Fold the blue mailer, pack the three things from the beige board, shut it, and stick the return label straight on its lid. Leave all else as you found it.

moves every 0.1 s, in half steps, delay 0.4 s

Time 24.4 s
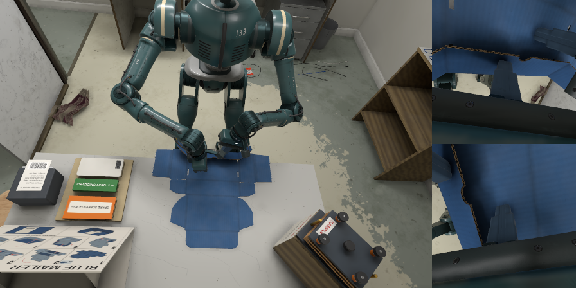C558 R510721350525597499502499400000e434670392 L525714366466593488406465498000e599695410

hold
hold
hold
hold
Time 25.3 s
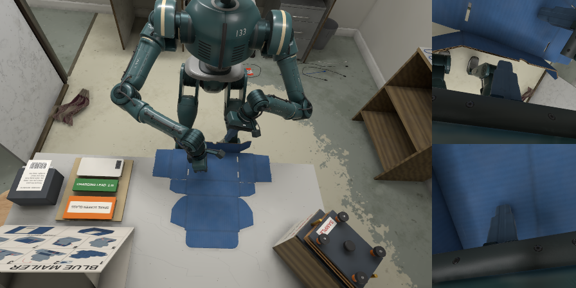C558 R510721350525597499502499400000e434670392 L529703377463592485409461484000e608691412

R503492527499502517537 L579466473530452521540
R504500534499502525500 L575480466533452521533
R504500534499502528500 L571490459539448521500
R502500528501502524500 L567502449547444524500
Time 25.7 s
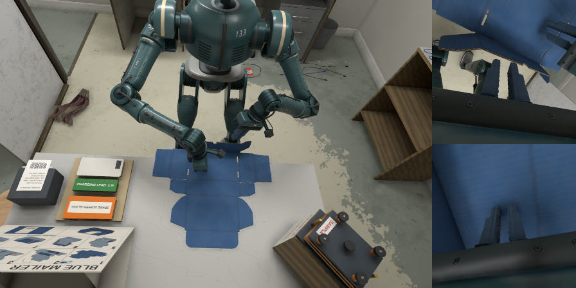C558 R510720351523597500503500400017e434669392 L539698375460590486416457466018e617688415

R501508518501502516500 L565512434556438527500
R500522508 L561522424563434532500
R500528503493500501500 L551528420565434535500
R500518500476500501500 L537532422561440536500
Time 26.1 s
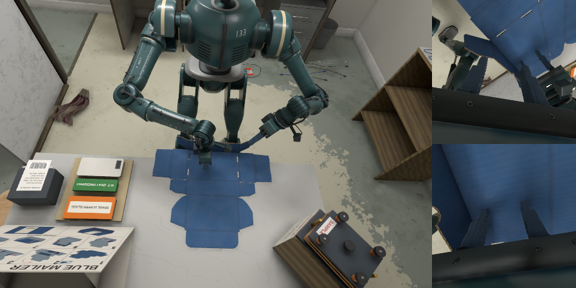C558 R511719358507600499501499400053e439667390 L555693368450586492443460429054e625685421

R501508499463500501500 L520534430554448532500
R500508497459500500500 L501540442547458524500
R500508497463500499500 L479544451540466520500
R500508497472500499500 L460550460536472515500
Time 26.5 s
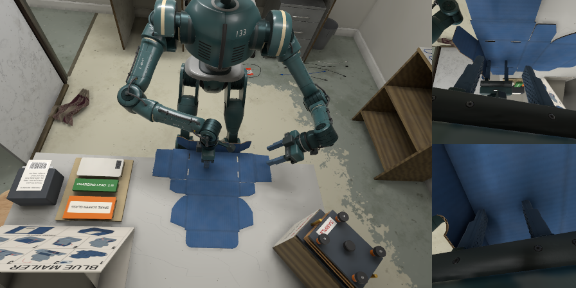C558 R511722360500600498500498400054e441668389 L568697353432574501491492401060e623685419

R500508497482500501500 L461544470528480512500
R502508496492500500500 L478524485514492506500
R502508496497500500500
hold
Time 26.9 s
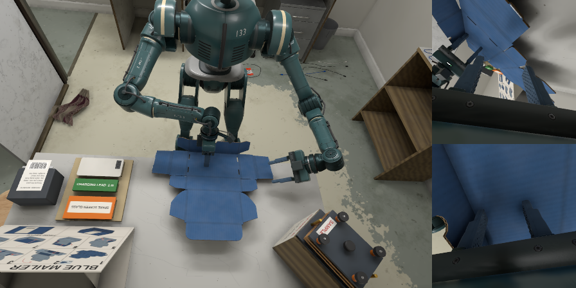C558 R511722361500596470500470404055e437668391 L570704341418558500520529407060e616686414

hold
hold
hold
L500502497
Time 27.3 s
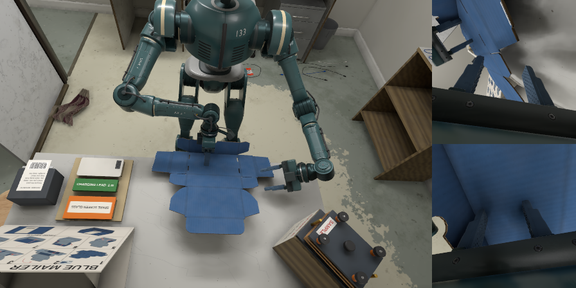C558 R511722361500593462500462407054e437669391 L564710337415553501526543413060e611688411

hold
L500502497
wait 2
L472508499
L445514499
L426516500
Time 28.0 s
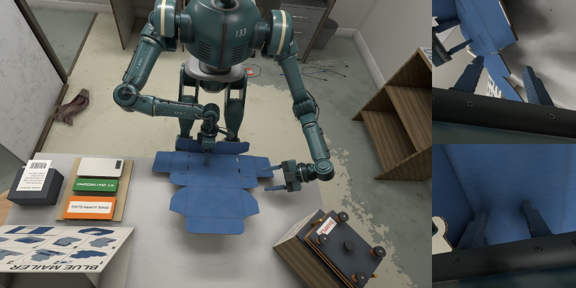C558 R511722361500593462500462407054e437669391 L565710337415553500526542413060e611688411

L419512498
L408508498
R502508496503500500500 L407508497500498500496
R500510494517500501500 L435514495500500500500
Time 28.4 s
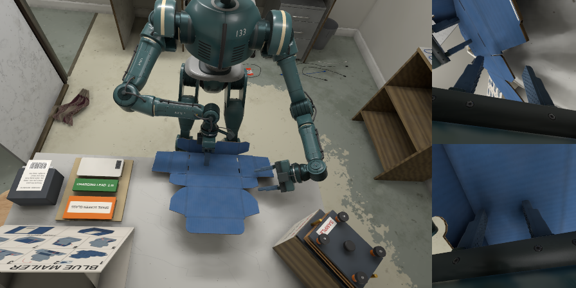C558 R511722361500593462500462407054e437669391 L557712337415553500526542413060e609689411

R500512494533498500500 L473520492497504500490
R499514496538500500500 L496520487493506501500
R500516497535500500500 L499518490488506505491
R500520500533500500500 L500512492486508505500
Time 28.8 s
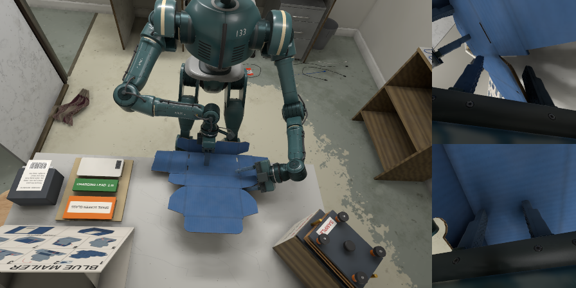C558 R511722361500594465500465406054e437669391 L539713336415553500527542413057e601693409

R499524501530500500500 L499510496483510505488
R499528501520500501500 L500492500480512508500
R499532501 L498478510476516509487
L497470514471516510500
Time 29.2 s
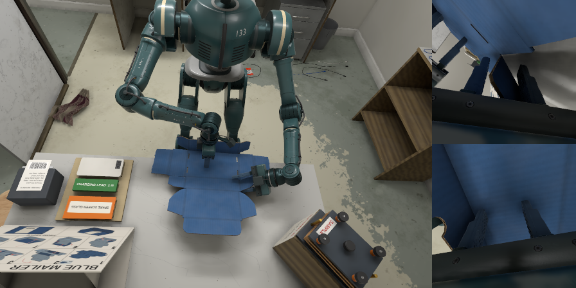C558 R511722360500599488500488401053e439668390 L538718334414551500523538410044e598693408

L497474517470516512491
L498480518471516510500
L498486518474514510496
L499492517479510506500
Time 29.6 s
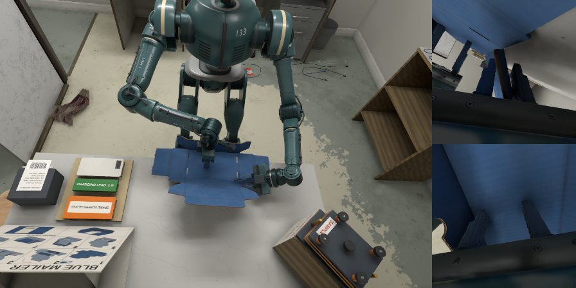C558 R511722360500600497500497400053e441668389 L538716335412548500513524404023e597693408

R500530503506498500500 L499496514484508504500
L500498508
L501500501497502500500
L501500501
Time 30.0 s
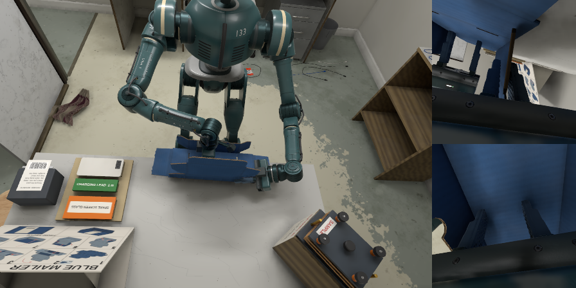C558 R511722360500600497500497400053e441668389 L538713339409541500503506400013e599696412

hold
hold
R500510500501502501487e499496499 L502500496500504500487
R500488500500506500460
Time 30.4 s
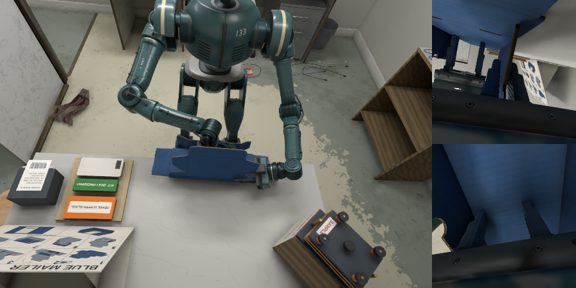C558 R511722360500600498500498400053e442668389 L537713340409541500501500400013e599697413

R492466500499508496460 L503500497501504501500
R480444499499506490461
R466442499503504486500
R451444497506510480500 L501502501499498499500
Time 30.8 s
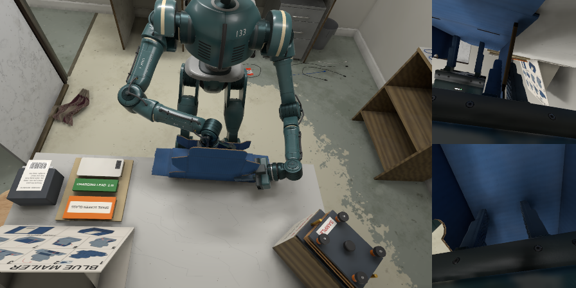C558 R511722360500600498499498400044e442667389 L538713340409541501499500400006e599697413

R425448490503540465500 L503502503
R409456484500570450500 L503502506499498501500
R416470480505574452500 L501502504499498501500
R438480481506566459500e418502573 L503502503
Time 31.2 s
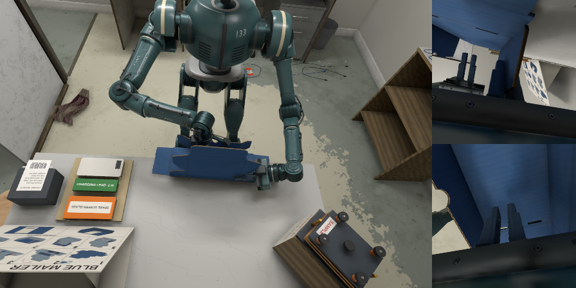C558 R506711360508600499494499400008e435664390 L538712340409541502498501400003e599696412

R453488481507560463500 L504502502500498500500
R454490480510560464500 L503502503
R463498469520566457500 L501500504499498499500
R472506455530574447500
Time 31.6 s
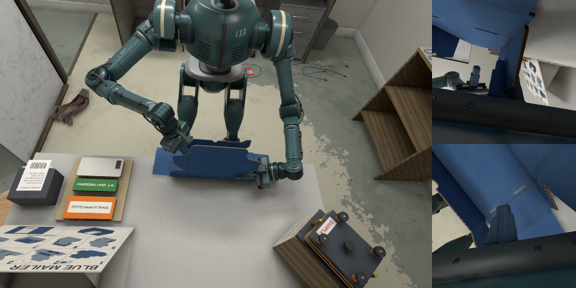C558 R489702356537592490452510413000e411665404 L538712341409541500500500400003e600697414

R481514444536574445500 L501502501
R484520439533568447500
R491526437526554457500
R499532441517538471500
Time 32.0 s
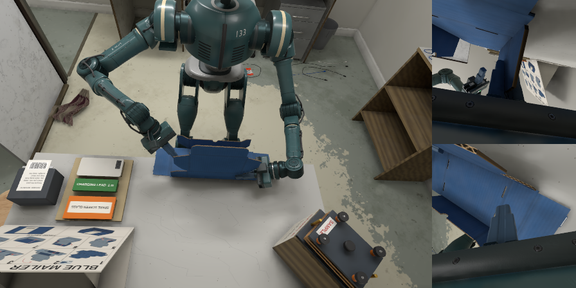C558 R480701351556580478424538447000e400666417 L539712341409541499501500400003e601698415

R525550447509518486500
R545564461e547532465
R528546504500500503500e513512493
R497516549498502507500
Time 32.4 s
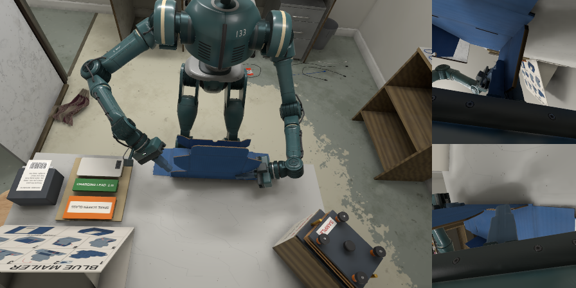C558 R477705338569564465430571493000e400672421 L539712341409541499501500400003e601698415

R490502569497502511500
R505500564498500515500
R522502556499500517500
R535502547498500515500
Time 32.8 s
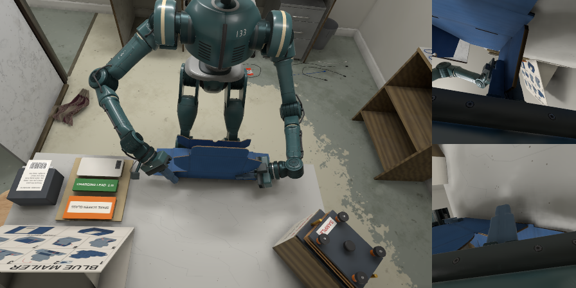C558 R482715334569563464432573499000e407677417 L539713341409541499501501400003e601698415

R550500533498500515500
R559500519499500514500
R558498506499502514500
R550500495499502514500
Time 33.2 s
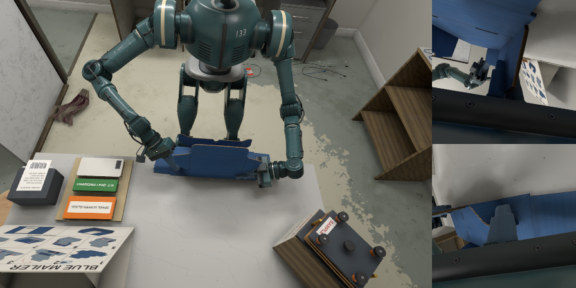C558 R484715347561569462425566499000e400674423 L539712342409541500500501400003e601698415

R543498485498500513500
R538500476498500513500 L499502499499498501500
R528500468498500510500
R522500468500500506500
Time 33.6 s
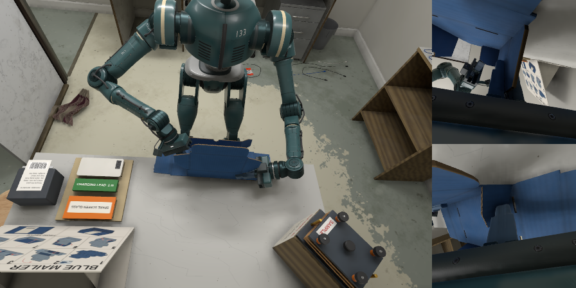C558 R496715351553575461418557499000e405677418 L539712341409541500500501400003e601698415

R511500479500500503500
R502498496
R481488521500500494500
R463476540502500487500
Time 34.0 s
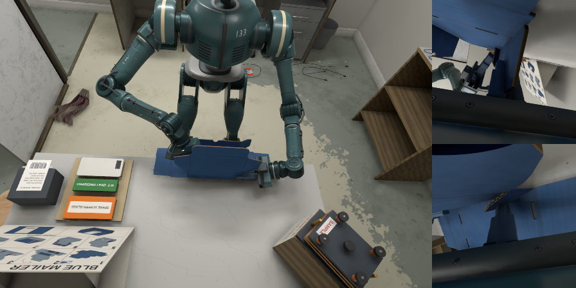C558 R503715345546579460414550499000e415679409 L539712341409541499502501400003e601698415

R443464539502498482500e430472554
R435456527502498482500e430460554
R448456529509494497500
R469462543514490515500
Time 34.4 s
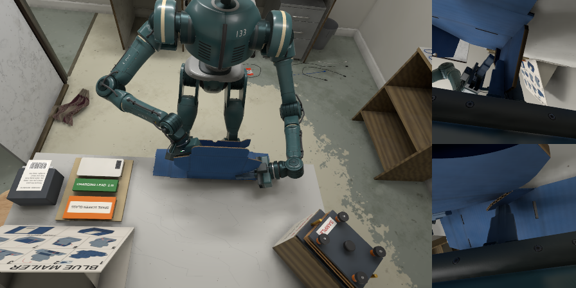C558 R501713347548578461414552499000e415679409 L539712341409541499502501400003e601698415

R486472565516488518500
R490486589519488515500
R493504619522486509500
R498524636523486504500
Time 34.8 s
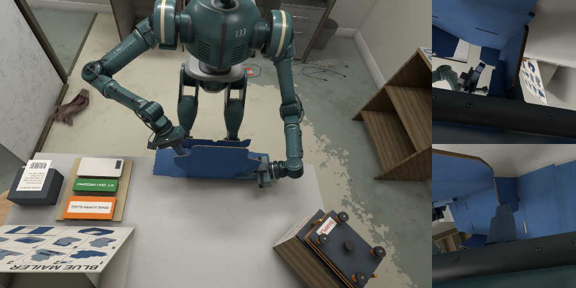C558 R490704354554577465418557499000e402671419 L539712341409541499501501400003e601698415

R512568609516492499500
R516602561
R484574507503498500500
R448524464
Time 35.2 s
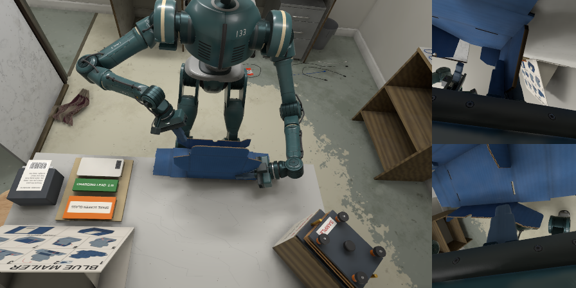C558 R488703375549585481413549498000e398667421 L539712341409541499501501400003e601698415

R446496439503498503500
R467494432504498504500
R491498437507498510500e526504451
R506502442507496513500
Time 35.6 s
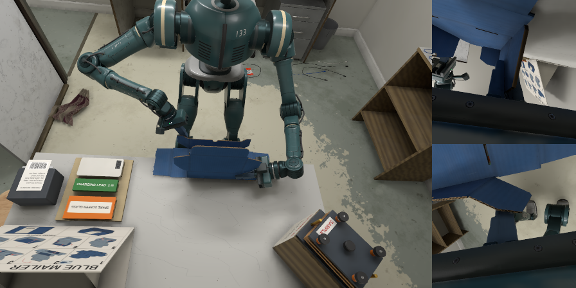C558 R486718384549586487413550498000e395670429 L539712341409541499502501400003e601698415

R525504444508496514500
R539506450508496514500
R551506464508496514500
R555506479508496514500
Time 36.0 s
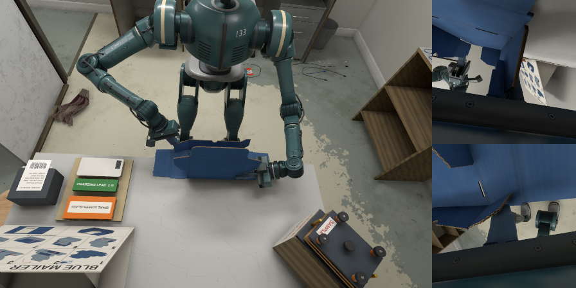C558 R481717371545589491411545498000e397668425 L539712341409541498502500400003e601698415

R554506493508498514500
R551504505507498513500
R547504519508498512500
R541504527507498510500
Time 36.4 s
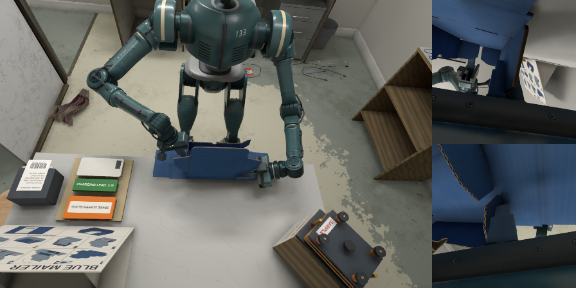C558 R489718362536593498407536498000e409672410 L539712341409541498502500400003e601698415

R531504534505498509500
R524504535504498504500
R513504523503500503500
R503502506
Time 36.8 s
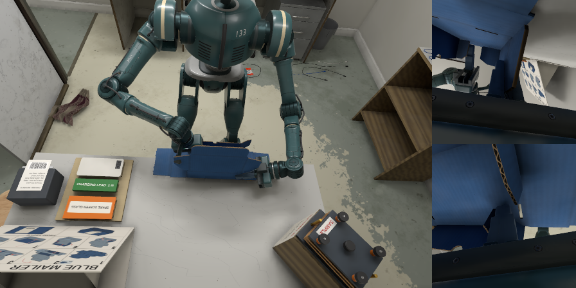C558 R500719364527596505404527498000e420673401 L539712341409541499501501400003e601698415

R485498478499500496500
R469494458495502491500
R451488459491504487500
R439478472491504484500
